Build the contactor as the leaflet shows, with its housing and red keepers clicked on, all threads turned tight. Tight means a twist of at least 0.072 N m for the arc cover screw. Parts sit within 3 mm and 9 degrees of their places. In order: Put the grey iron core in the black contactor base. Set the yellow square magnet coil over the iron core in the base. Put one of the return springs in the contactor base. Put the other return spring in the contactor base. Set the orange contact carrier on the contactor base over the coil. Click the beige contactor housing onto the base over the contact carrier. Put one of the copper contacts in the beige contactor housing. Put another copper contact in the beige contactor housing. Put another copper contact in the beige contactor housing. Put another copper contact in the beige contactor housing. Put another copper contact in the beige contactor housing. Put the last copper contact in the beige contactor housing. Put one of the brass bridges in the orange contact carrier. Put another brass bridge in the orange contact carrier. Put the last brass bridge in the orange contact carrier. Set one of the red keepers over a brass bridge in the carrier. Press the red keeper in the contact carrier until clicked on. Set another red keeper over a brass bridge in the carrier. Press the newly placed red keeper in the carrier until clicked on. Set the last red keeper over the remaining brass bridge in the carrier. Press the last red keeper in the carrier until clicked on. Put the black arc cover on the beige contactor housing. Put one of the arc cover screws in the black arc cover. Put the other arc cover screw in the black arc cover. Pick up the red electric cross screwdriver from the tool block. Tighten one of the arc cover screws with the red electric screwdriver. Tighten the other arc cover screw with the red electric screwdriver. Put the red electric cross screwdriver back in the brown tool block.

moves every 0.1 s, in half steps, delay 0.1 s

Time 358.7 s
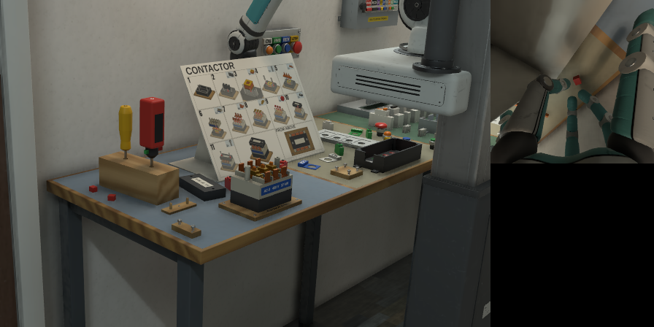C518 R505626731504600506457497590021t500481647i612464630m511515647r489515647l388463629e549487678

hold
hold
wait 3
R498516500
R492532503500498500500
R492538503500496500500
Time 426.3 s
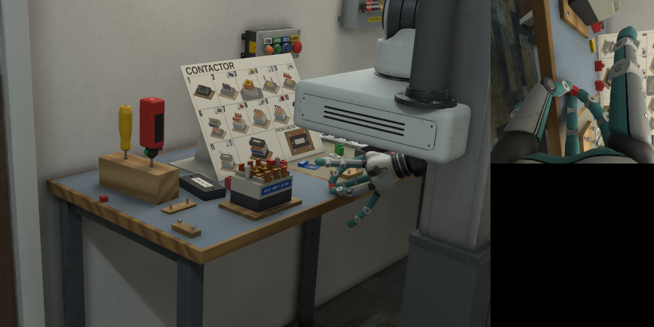C518 R561634628415545526514473595011t500487646i598469641m509512647r492510647l406470643e618505620

Rt500501500
Rt500501500m501502500
Rm501502500r498502500
Rm502502500
Rr498501500
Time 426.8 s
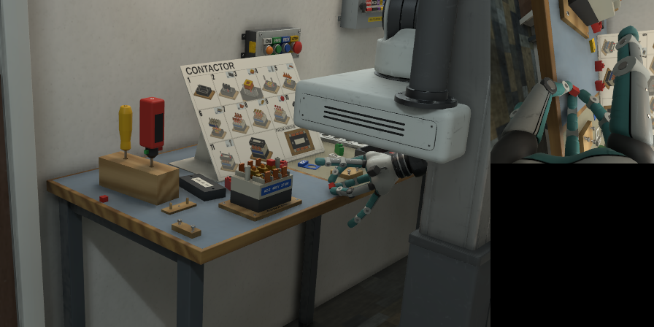C518 R561634628415545526514473595015t500487646i598469641m511515648r492512647l406470643e618505620

hold
hold
hold
Rr497502501
Rm498498500
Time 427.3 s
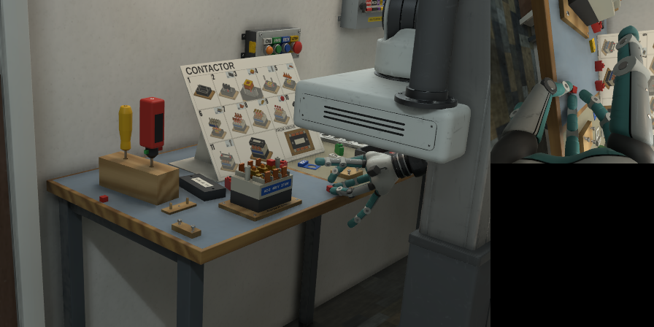C518 R561634628415545526514473595016t500487646i599469641m512516648r491512646l406470643e618505620

Rm497497499
Rr496502501
Rm497496498
Rr495502502
Rm498496498r494502502
Rm498497498
Rm498497498
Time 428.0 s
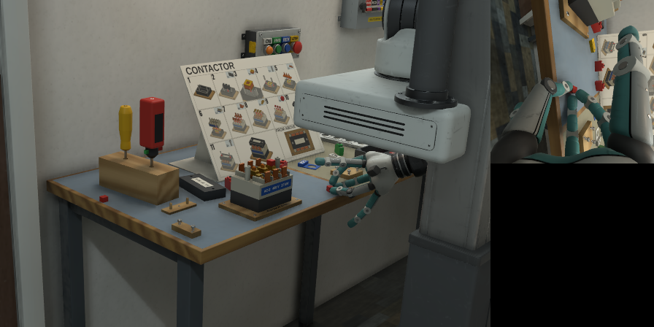C518 R561634628415545526514473595012t500487646i599469641m507510645r490513646l406470643e618505620

Rm498497499
hold
Rm498498499
Rm497497498
Rr495503502
Rm498498499r496502502
Rm499499500r498501501
Rm500501500r500500499
Rt500499500m501501500r500501500
Rt500498500r499501500
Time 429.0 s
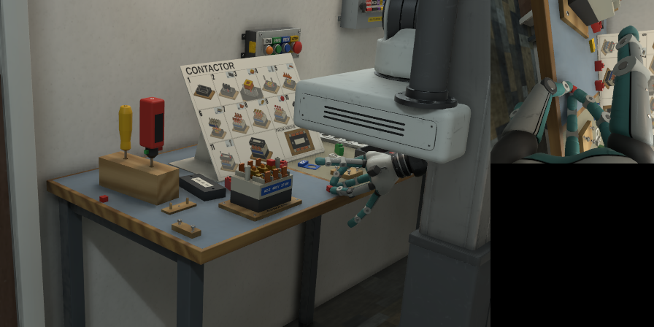C518 R561634628415545526514473595010t500487646i599469641m507508644r490513646l406470643e618505620

Rt500498500m501502500r498502501
Rt500497500m501503500r497503501
Rt500496500m502503500r496504501
Rt500495501r496504501
Rm501501500r495504501
